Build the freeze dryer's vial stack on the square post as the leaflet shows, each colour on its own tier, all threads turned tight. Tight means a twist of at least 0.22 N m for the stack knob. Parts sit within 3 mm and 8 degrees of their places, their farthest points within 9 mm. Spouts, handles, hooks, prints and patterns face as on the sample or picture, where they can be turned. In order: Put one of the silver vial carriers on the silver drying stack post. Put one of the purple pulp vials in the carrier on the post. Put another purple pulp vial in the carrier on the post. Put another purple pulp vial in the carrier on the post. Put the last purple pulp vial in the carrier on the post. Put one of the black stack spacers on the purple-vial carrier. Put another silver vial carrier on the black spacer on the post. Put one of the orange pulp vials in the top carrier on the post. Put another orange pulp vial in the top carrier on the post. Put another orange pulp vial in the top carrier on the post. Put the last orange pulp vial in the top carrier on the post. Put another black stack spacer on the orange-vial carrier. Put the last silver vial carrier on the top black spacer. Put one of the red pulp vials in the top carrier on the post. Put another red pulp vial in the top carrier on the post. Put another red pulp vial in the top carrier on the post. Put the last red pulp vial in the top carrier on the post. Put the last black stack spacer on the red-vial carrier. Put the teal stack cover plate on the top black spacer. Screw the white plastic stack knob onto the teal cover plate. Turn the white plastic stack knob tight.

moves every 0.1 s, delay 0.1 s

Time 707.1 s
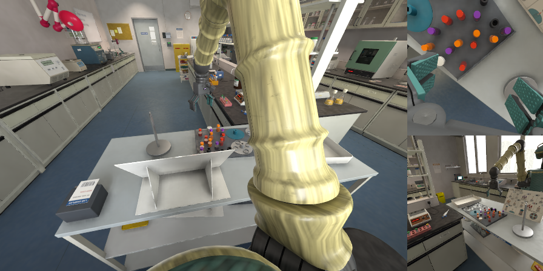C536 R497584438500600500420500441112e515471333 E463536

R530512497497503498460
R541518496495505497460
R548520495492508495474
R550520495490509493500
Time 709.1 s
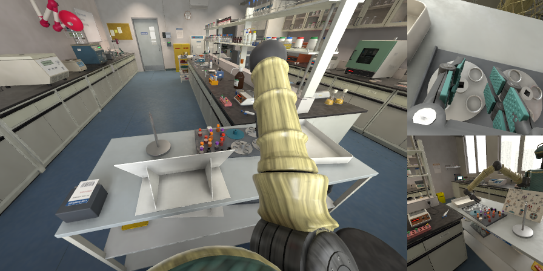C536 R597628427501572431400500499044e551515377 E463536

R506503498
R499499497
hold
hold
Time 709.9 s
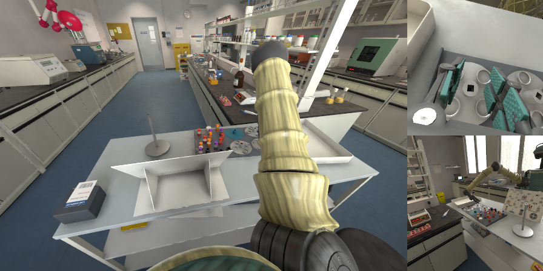C536 R598629425501573431400500499044e550516376 E463536

R498501499
R500502500
hold
hold
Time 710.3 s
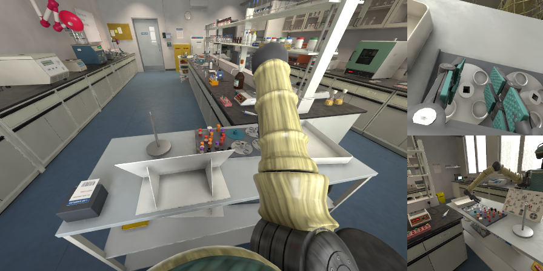C536 R600629426501573431400501499044e554517379 E463536

R502502501
R499504500
R498509499
R498514498
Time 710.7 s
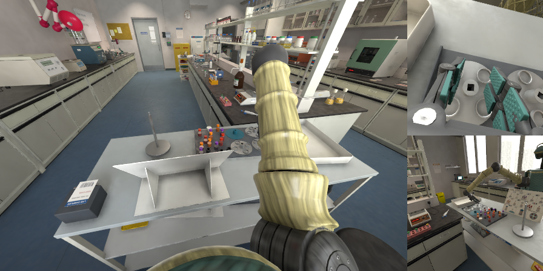C536 R599632426501572431400500499044e552518378 E463536

R498517498
R499513499
R499507499
hold
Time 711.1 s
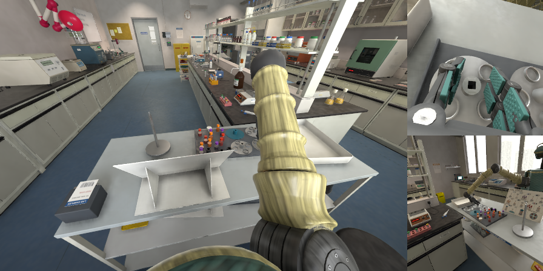C536 R599638426501572431400500499044e553522380 E463536

R500501500
hold
R501501500500500500474
hold
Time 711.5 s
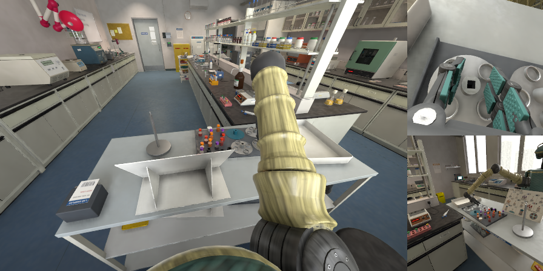C536 R600638427501573431400500499044e555523382 E463536

hold
hold
R499497499
R499490499
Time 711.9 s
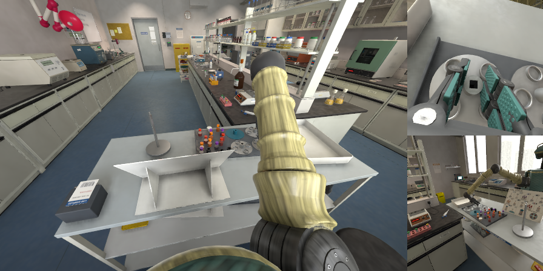C536 R600639426501572431400500499029e554523381 E463536

R496481499
R486470498500501500500
R474462497
R462460497500503500500
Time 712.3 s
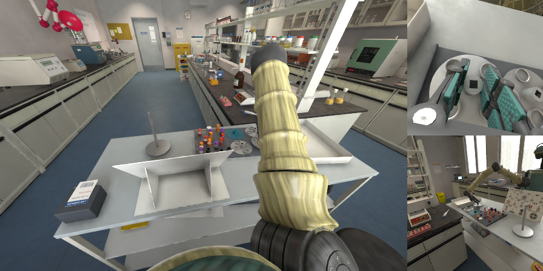C536 R595630425500573431400500500029e551518378 E463536

R453464496500505500500
R448469495500506500500
R446472496499506500500
R447476497499506500500e478492494
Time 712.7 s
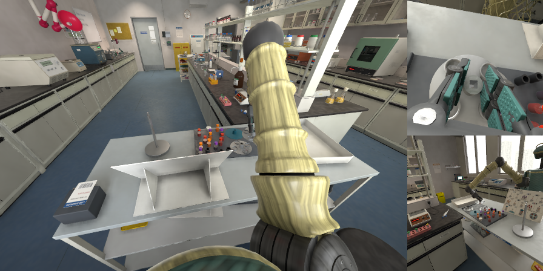C536 R575616424495573432400500507029e540505370 E463536

R448479498500506500500e478493494
R449482499500506501500e480493493
R450483500499507501500
R451484501499507501500
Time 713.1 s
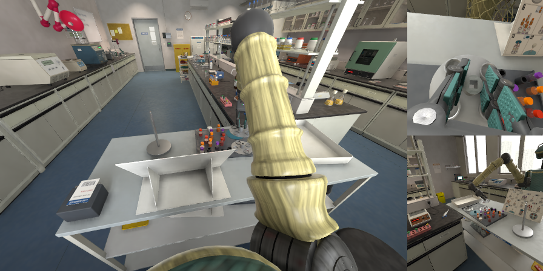C536 R554605425490573432401501516029e532499368 E463536

R448482499500506501500
R446479496500506501500
R446478496500507500500
R446479497500507500500
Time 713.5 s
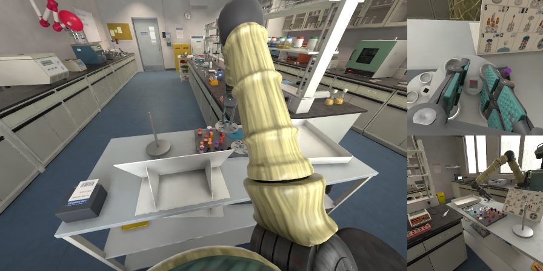C536 R532598424483573433403500525029e521494362 E463536

R448481499500506501500e475492487
R448481498500506501500
R447480497500507500500
R447479497500507500500
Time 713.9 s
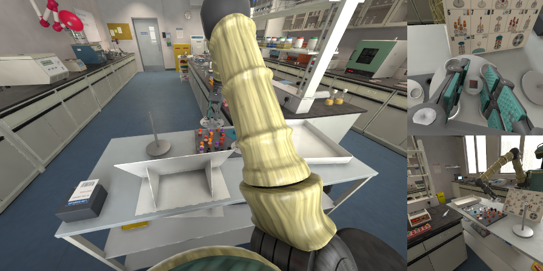C536 R509590423477573435406500534029e511490356 E463536

R447480498500506501500
R447481498499506501500e478497487
R447481498499507500500e477498487
R447480497500507500500e479498487
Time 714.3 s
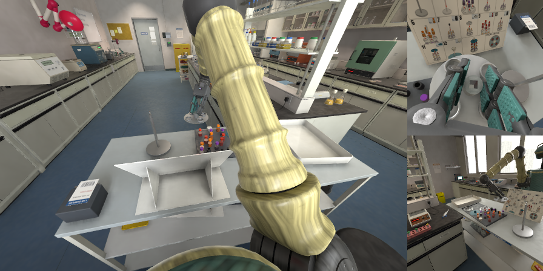C536 R486581422471572437409500542029e501488350 E463536

R448479497500506501500e480498487
R447480497500506501500
R447481498500507500500
R447482498500507500500
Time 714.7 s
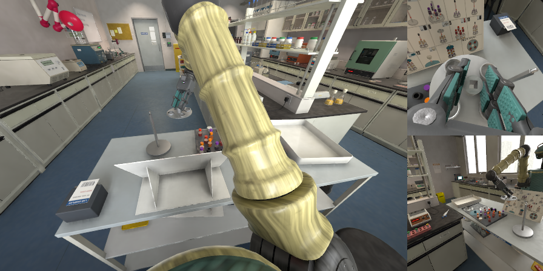C536 R463573422465573441414500550029e492487345 E463536

R446482498500506501500e481502490
R446485498500506501500e480505491
R446488498500506501500e480507493
R450495498
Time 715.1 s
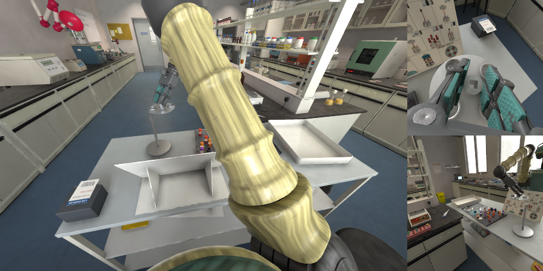C536 R440566421460573444418500558029e483488340 E463536

R457503498500503501500
R471510499
R487512500
R497508500
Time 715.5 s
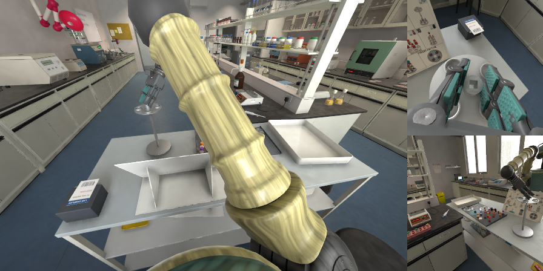C536 R424568420458572445420500561029e477492340 E463536

R500503500
hold
hold
hold
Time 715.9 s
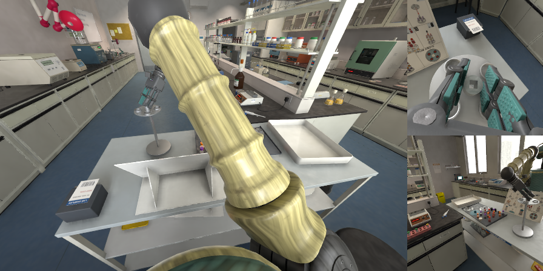C536 R423569420457572445421499561029e476493340 E463536

hold
R502500501
R503500501
hold
hold
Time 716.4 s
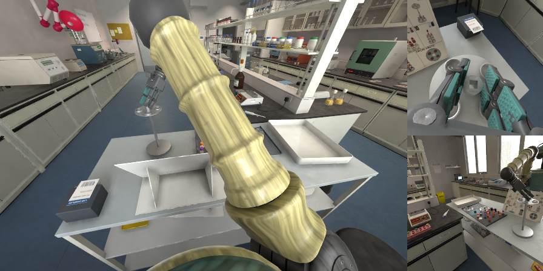C536 R424570421457572445421499561029e476493341 E463536

hold
R500502501500500499500
R500506502
R500510502
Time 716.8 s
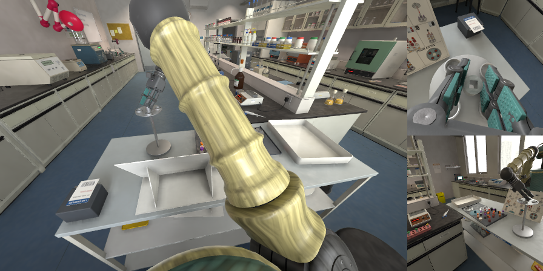C536 R424570421458573445421500561029e476494341 E463536

R500510501
R500510500e495505502
R500511500
R500513500
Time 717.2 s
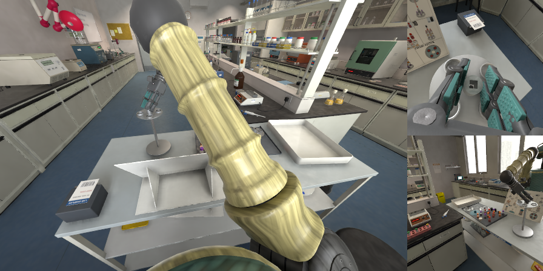C536 R424575422458572445421500561029e475496342 E463536

R500516500
R500526500
R500534500
R500539500e492516509
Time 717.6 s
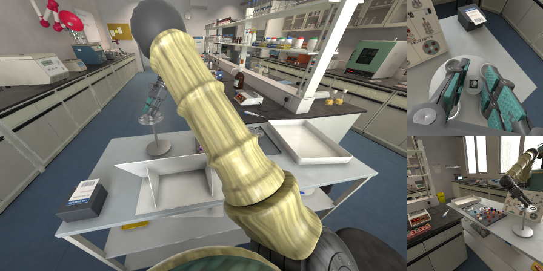C536 R424585422458572445421500561029e474498344 E463536

R500541500e490518509
R500542500e492518510
R500542500e494518511
R500542500e494520512
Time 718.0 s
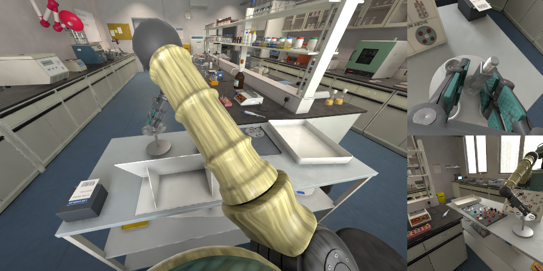C536 R424603422458572445421500561029e471506349 E463536

R500542500e494521512
R500542500e494521512
R500542501e494522512
R500539501e495522511
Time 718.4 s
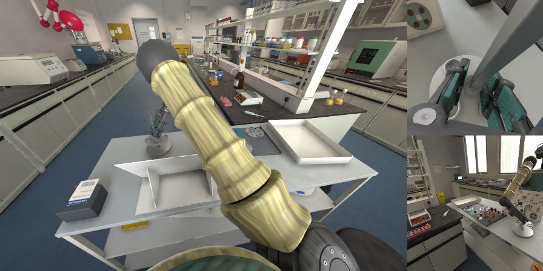C536 R424622422458572445420500561029e468515354 E463536

R500535501e496520510
R500524501
R500512501
R500504501
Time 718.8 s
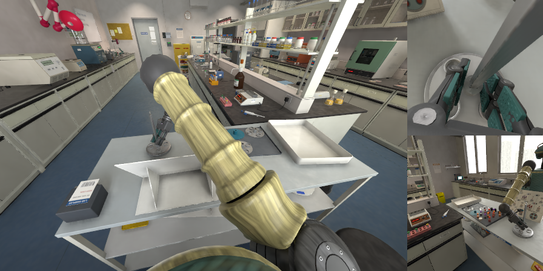C536 R424636422458572445421500561029e467523358 E463536

hold
hold
R500501501501500500515
hold
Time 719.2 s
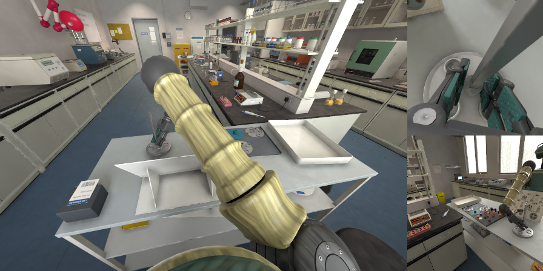C536 R424636423458572445421500561029e467524359 E463536

R500500500
hold
R500495499
R501489500
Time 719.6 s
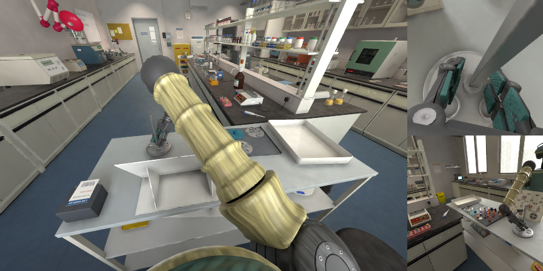C536 R424636423458572445421500561044e467524359 E463536

R506483507500500499500
R514480517501501499500
R523482527503501498500e511498507
R531485534504501497500e512501509
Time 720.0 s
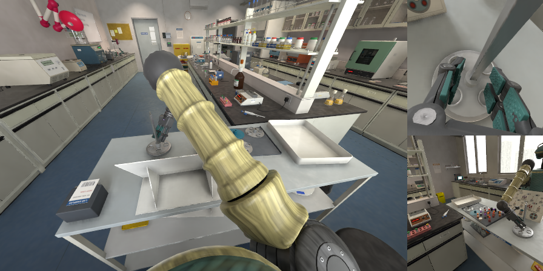C536 R429629428458574447421500561044e469521359 E463536

R536489533505502496500e514500510
R543490528506503495500e515494507
R548491522506503495500e514491504
R549492517506502495500e514489502
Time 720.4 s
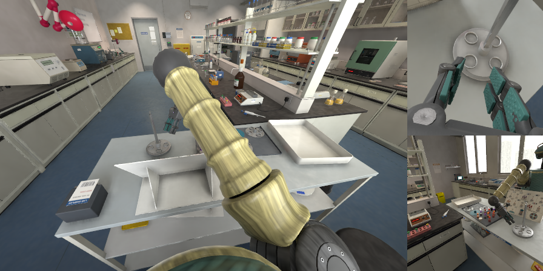C536 R446624441462580454423500564044e475520362 E463536

R549494513506502495497e513488500
R550494511506502495500e512487499
R551493509506502495500e511487499
R551493508506502495500e511488499
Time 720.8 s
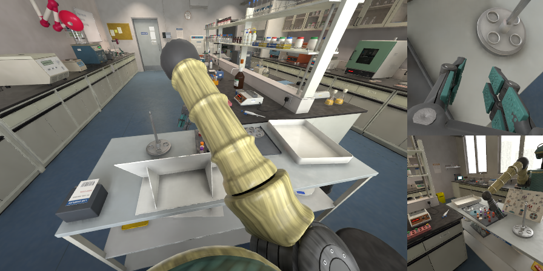C536 R468621447466586462425499567041e481515363 E463536

R552494508506502494500e512489499
R552496507505502494500e512491500
R551497507505502494500e511492501
R552497508505502494500e512494502
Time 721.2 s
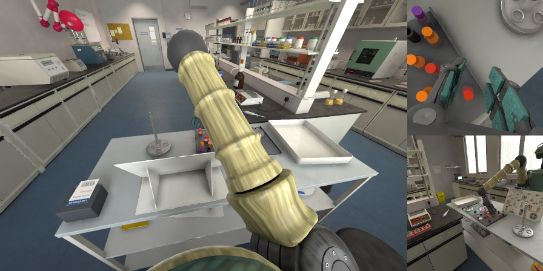C536 R491619450471591471428500569041e487510363 E463536

R552498508506502494500e512496503
R552501509506503494500e513498504
R551504510505503494500e513501507
R550508511505502494500e513504509
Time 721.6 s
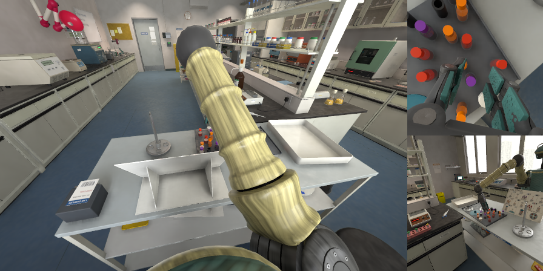C536 R514619454478595479431500572041e493508364 E463536

R548512511505502495500e514507511
R544516510504502496500e516510513
R534517509503501497500e514511513
R520516506e509510510
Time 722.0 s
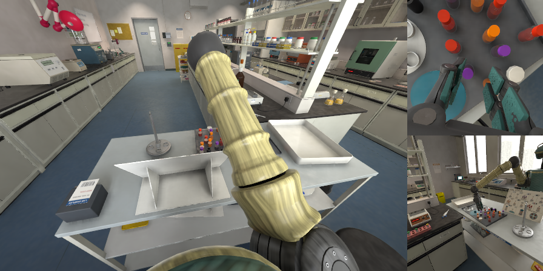C536 R534625458484598486433500574041e500511369 E463536

R508510502
hold
R499499499
hold
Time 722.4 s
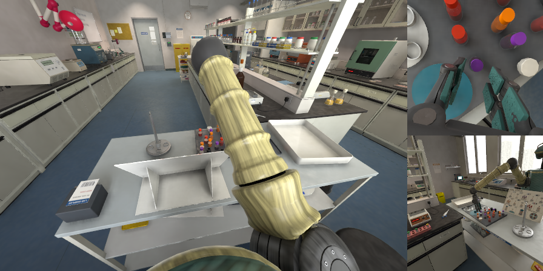C536 R538629460484598486433500574041e503514372 E463536

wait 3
R499499499
hold
hold
R499499499
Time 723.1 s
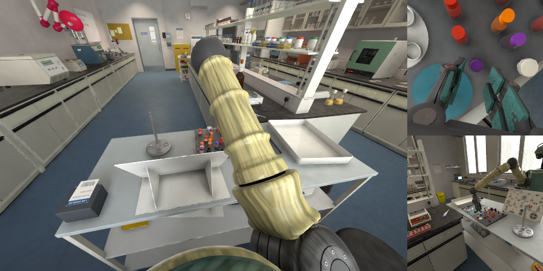C536 R538629459485598486433500574041e503514372 E463536

hold
R499500499
R500507499
R500515498
R499521498
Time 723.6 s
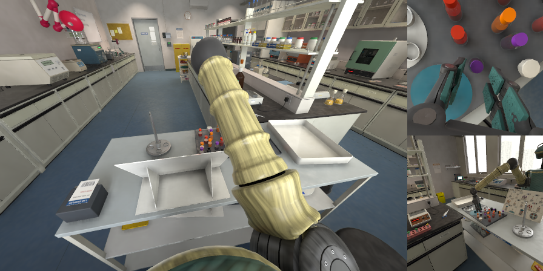C536 R538631459485598487433500574041e503514372 E463536

R499523499
R500517499500500499500
R500509499
R499503499
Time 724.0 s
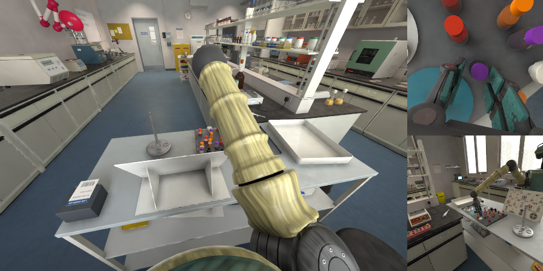C536 R537639459485598486432500574041e503518374 E463536

hold
R500499500
R500499500500500500471
hold
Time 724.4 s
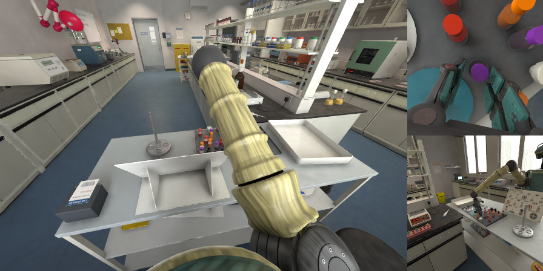C536 R537640459485598486432500574041e503519375 E463536

hold
hold
R500498500
R500492499
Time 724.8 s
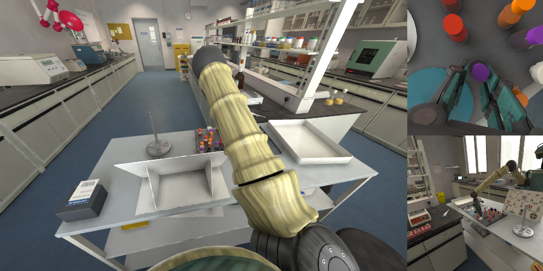C536 R537640459485598486432500574028e503519375 E463536

R498484499e496493495
R492472497e492486489
R485463494e488480483
R473462490e481479479
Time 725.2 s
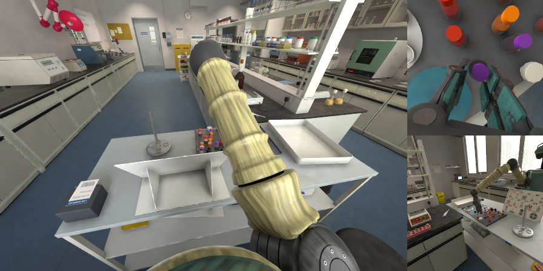C536 R535631458485598486433500574028e501515372 E463536

R462468487e476481477
R454478486e472486477
R451487485e471490478
R450493484e471493479
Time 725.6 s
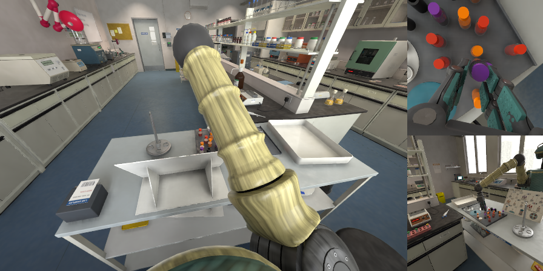C536 R518619453486598487433500574028e491507362 E463536

R451495484e472495480
R450498484e472497480
R450501484e473499480
R450502485e474501480
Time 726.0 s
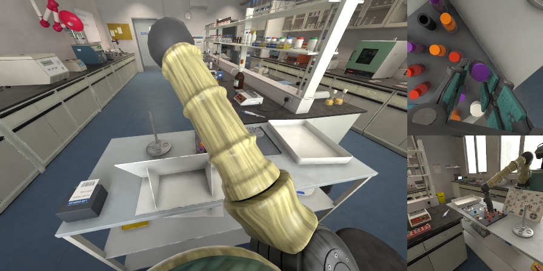C536 R496618446486598486433500574028e478505353 E463536

R451502485e475502480
R450502484e475502480
R450502483e476502480
R450504484e476504481
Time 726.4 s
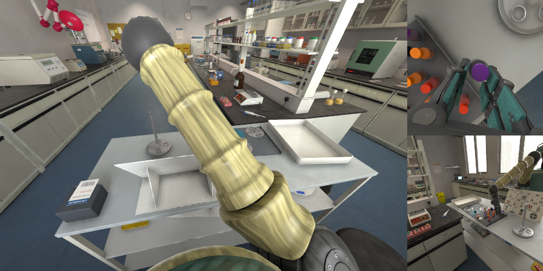C536 R474619440486598486433500574028e467505344 E463536

R451506484e477506482
R452508485e486502486
R452511485e501493494
R457516486e504494499
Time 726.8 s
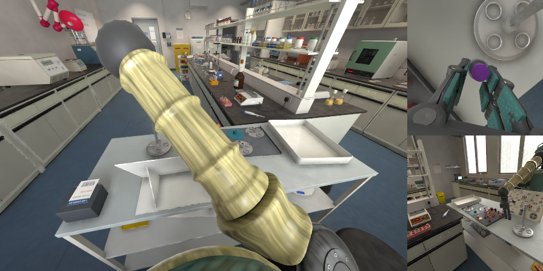C536 R453622433486598486433501574028e457507337 E463536

R463520488
R476520493
R489516497
R498508499
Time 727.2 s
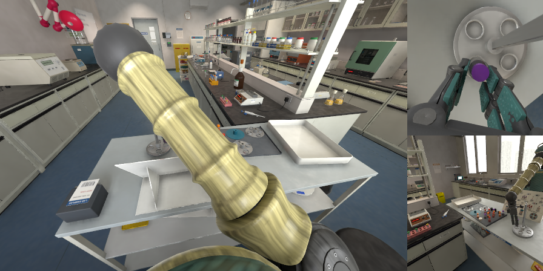C536 R440631429486598486432501574028e456509336 E463536

hold
hold
hold
R500503500
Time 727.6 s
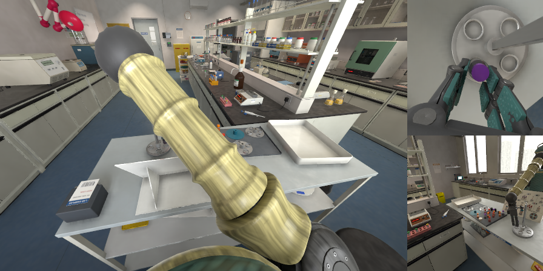C536 R439632429485598486433500574028e456509337 E463536

R500506500
R500508500
R500509499
R500507499
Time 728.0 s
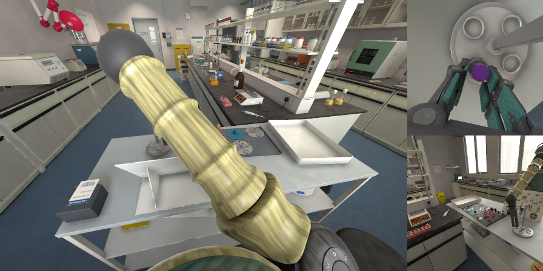C536 R439635429485598486433500574028e455511338 E463536

R500504500500500500513
R500502500
hold
hold
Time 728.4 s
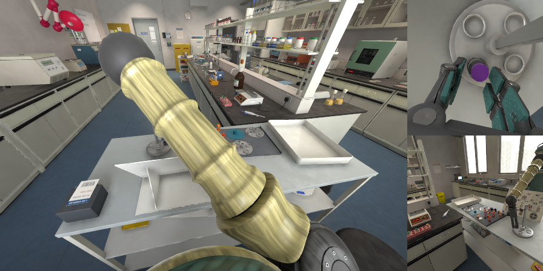C536 R439637429485598486432500574042e455512339 E463536

R500498500
R500492500
R500484499
R502471498501499499500e512479492
